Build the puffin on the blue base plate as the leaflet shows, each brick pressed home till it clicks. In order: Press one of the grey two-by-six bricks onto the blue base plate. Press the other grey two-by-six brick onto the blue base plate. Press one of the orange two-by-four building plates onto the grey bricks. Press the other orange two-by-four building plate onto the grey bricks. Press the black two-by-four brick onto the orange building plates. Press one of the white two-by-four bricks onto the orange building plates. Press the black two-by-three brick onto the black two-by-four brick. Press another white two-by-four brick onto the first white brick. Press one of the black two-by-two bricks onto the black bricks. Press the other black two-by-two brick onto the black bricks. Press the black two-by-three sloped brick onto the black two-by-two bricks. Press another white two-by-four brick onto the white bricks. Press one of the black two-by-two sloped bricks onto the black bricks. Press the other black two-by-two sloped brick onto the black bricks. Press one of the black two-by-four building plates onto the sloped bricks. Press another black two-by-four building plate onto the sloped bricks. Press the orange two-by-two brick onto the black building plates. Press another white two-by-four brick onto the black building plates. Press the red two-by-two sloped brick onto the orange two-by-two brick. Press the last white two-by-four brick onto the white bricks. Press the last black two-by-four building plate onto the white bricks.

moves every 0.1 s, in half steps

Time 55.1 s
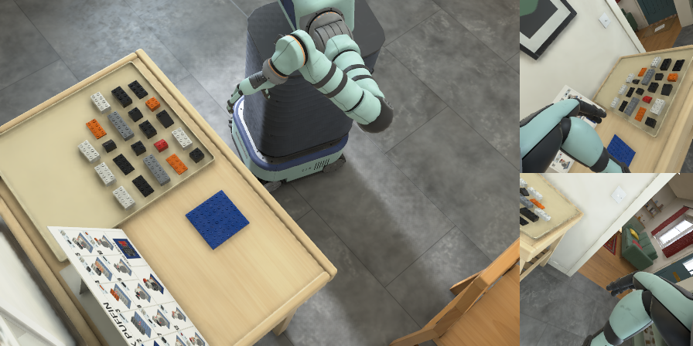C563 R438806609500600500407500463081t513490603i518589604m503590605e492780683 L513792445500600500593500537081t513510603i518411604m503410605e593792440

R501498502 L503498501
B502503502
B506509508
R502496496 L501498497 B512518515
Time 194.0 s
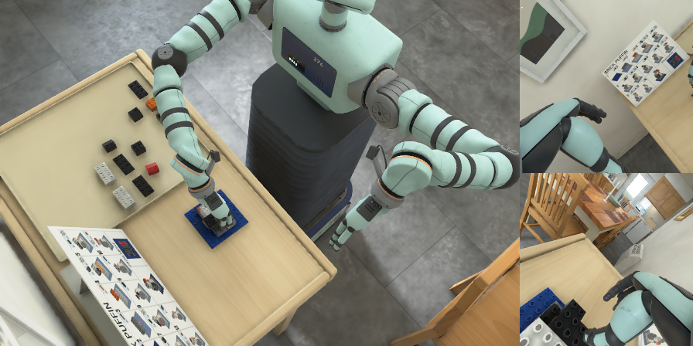C563 R496838386500600500565500424032t513508604i513570606m505536562e462791473 L565766353500600500572500570081t513510603i518411604m503410605e645755387

R458500547500502500500t500497500e464498541
R445502563e455498556
R437506572502502499500
R432508577502502499500
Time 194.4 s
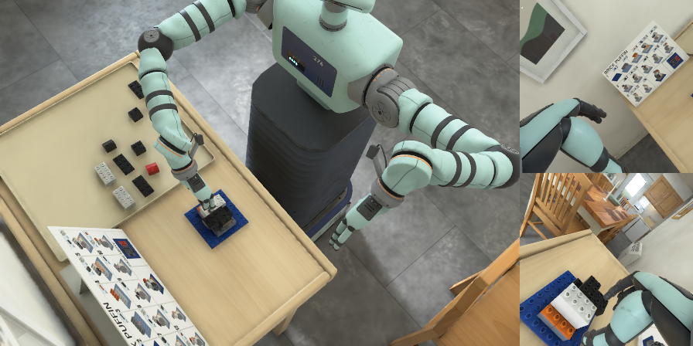C563 R484840400500600500563500423035t513507604i513572606m505536562e453791485 L565766353500600500572500570081t513510603i518411604m503410605e645755387

R431508578
R431508578502502499500
R431510578502504499500
R431512578
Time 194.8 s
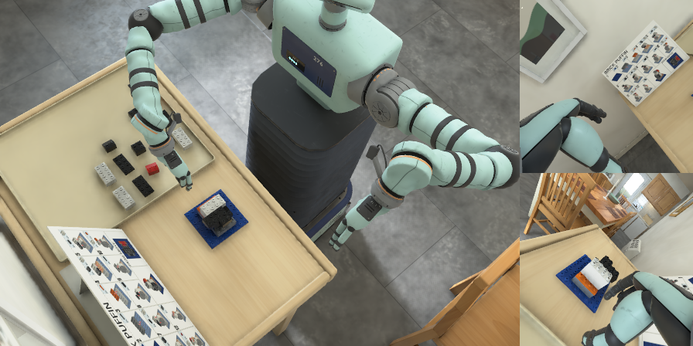C563 R469842416500600500562500421035t513507604i513572606m505536562e445792503 L565766353500600500572500570081t513510603i518411604m503410605e645755387

R431512578500502500500
R430512576
R430512576503502501500e490494567
R431512575503504501500
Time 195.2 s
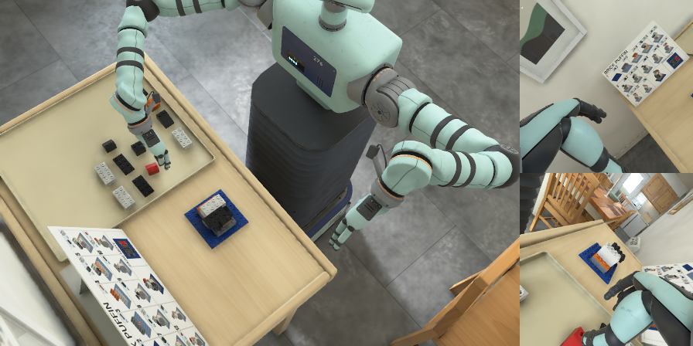C563 R453845433500600500560500420035t513507604i513572606m505536562e441793520 L565766353500600500572500570081t513510603i518411604m503410605e645756387

R433514574
R438514571502502499500
R450522559
R464528544
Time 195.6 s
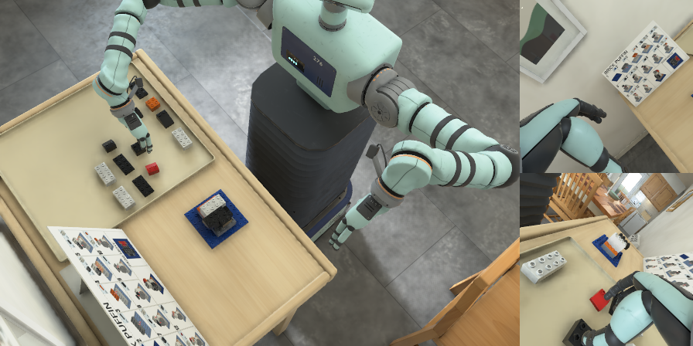C563 R440850447501600500559500419035t513507604i513572606m505536562e442793533 L565766353500600500572500570081t513510603i518411604m503410605e645756387

R478528525
R492522510
R499512503
hold
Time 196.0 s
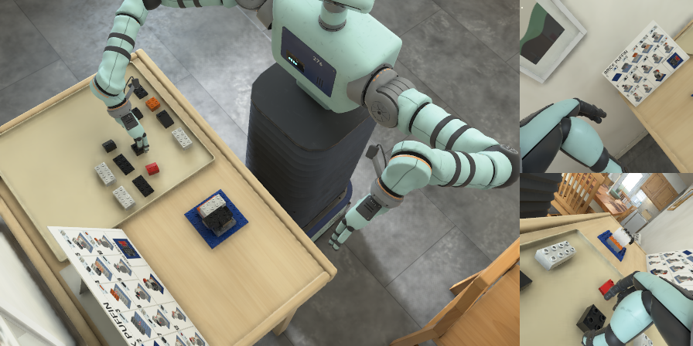C563 R438854449501600501559500419035t513507604i513572606m505536562e442796534 L565766353500600500572500570081t513510603i518411604m503410605e645755387

hold
hold
hold
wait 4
R501508502498502501500t500506500i500496500
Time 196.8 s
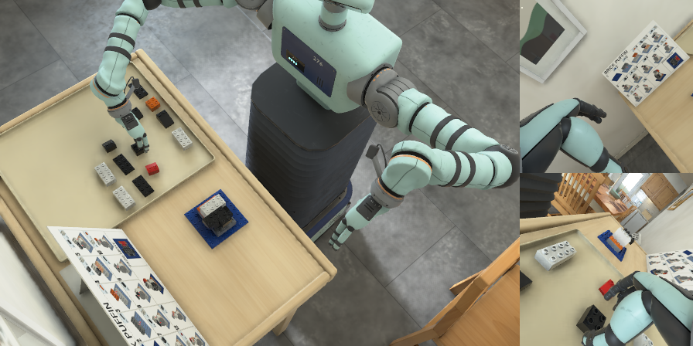C563 R438855449500600501559500419035t513507604i513572606m505536562e442796534 L565766353500600500572500570081t513510603i518411604m503410605e645755387

R501520502
R502524503t500506500i500496500
R501522502t500504500i500495500
R501516502t500504500i500495500
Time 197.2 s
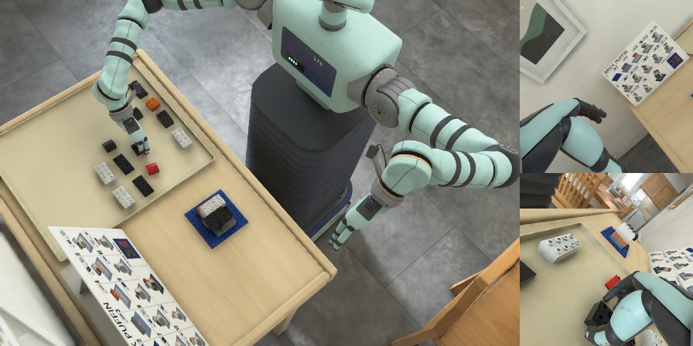C563 R438860449500600500558500419025t513513604i513566606m505536562e443799534 L565766353500600500572500570081t513510603i518411604m503410605e645756387

R501508502i500495500
Rt500504500i500494500
Ri500494500
Rt500504500i500494500
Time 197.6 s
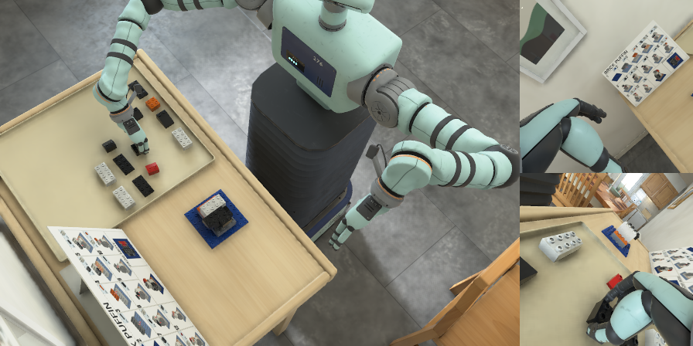C563 R438861449500600500558500419019t513517604i513559606m505536562e443800534 L565766353500600500572500570081t513510603i518411604m503410605e645756387

Rt500504500i500494500
Rt500502500i500496499
Rt501506499i501492498m500500499
R501494502t501511498i502489497m500500497
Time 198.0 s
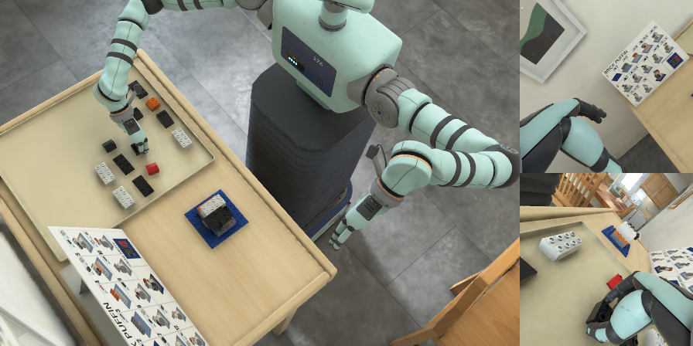C563 R438861449500600500558500419017t513517605i513557606m505536561e443800534 L565766353500600500572500570081t513510603i518411604m503410605e645756387

R501480502i501490497
R504464500t501513497i501489497m500500497
R520448487m500500497
R541438472e492466486
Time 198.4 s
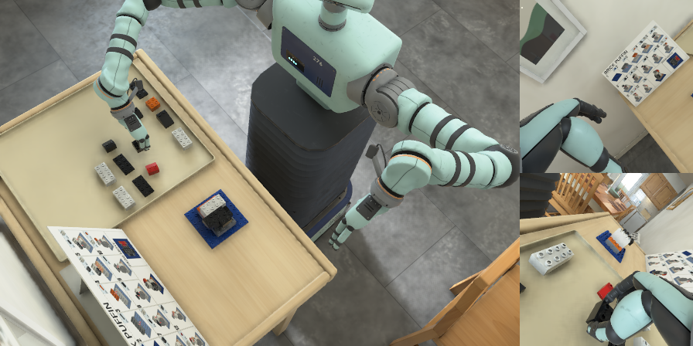C563 R441852447500600500558500419016t513518604i513557605m505536557e442796534 L565766353500600500572500570081t513510603i518411604m503410605e645756387

R563448457500498500500e493474474
R577464445499496498500t500511498i501488497m500500497e496488455
R584474441
R584476441499498498500
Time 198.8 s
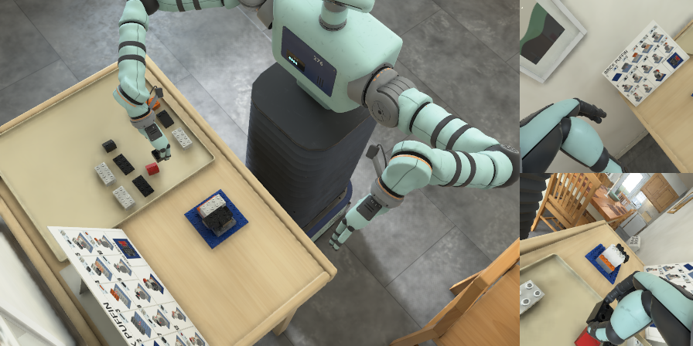C563 R456846436500600500560500420016t513518604i512557605m506537555e441792525 L565766353500600500572500570081t513510603i518411604m503410605e645755387

R584476441
R584476441498496501500m500501499
R585478440
R585480443499498498500
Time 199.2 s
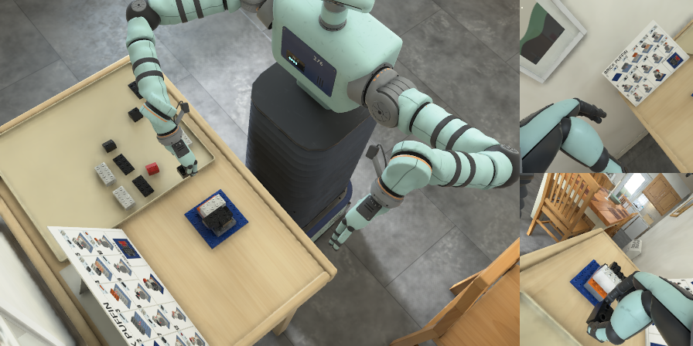C563 R477841421500600500561500421017t513518604i512557605m506537553e443791510 L565766353500600500572500570081t513510603i518411604m503410605e645755387

R585482443499498498500
R584484441
R584486441497498499500
R580490443497496499500
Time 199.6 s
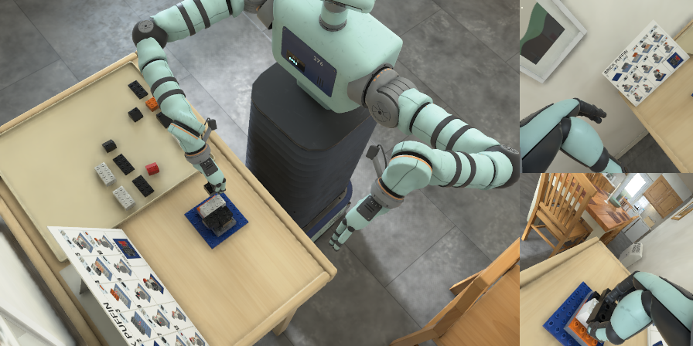C563 R496838407500600500563500422017t513518604i512557605m506537553e449790493 L565766353500600500572500570081t513510603i518411604m503410605e645755387

R568500453
R553508465
R532514480
R515518493
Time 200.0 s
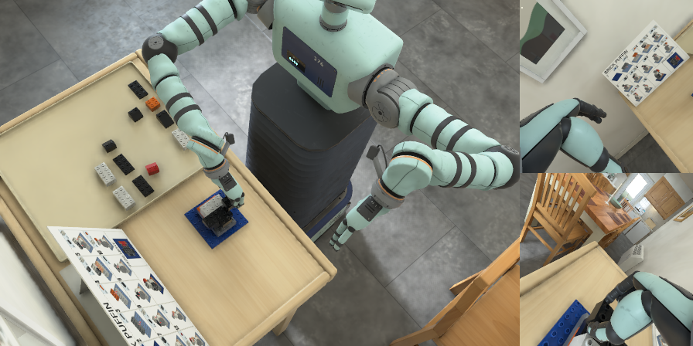C563 R506841400500600500563499423017t513518604i512557605m506537553e455792482 L565766353500600500572500570081t513510603i518411604m503410605e645755387

R504512500
hold
hold
hold
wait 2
